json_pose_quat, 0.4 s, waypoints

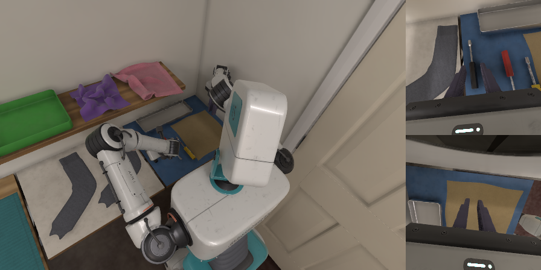R 542 -367 96, 0 2 -100, -100 -1 0, 21. L 503 26 55, 62 3 -79, 5 -100 0, 38. Base. Camera -114 309 1020, 45 -44 -77, -58 -80 12
{"right": {"position": [0.542, -0.367, 0.096], "rotation": [0.005, -0.709, 0.705, 0.007], "gripper": 0.021}, "left": {"position": [0.503, 0.026, 0.055], "rotation": [0.008, -0.945, -0.026, -0.326], "gripper": 0.038}, "base": [0.000, 0.000, 0.000]}

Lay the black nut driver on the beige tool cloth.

{"right": {"position": [0.542, -0.366, 0.096], "rotation": [0.005, -0.709, 0.705, 0.006]}, "left": {"position": [0.511, 0.031, 0.019], "rotation": [0.006, -0.945, -0.021, -0.326]}}
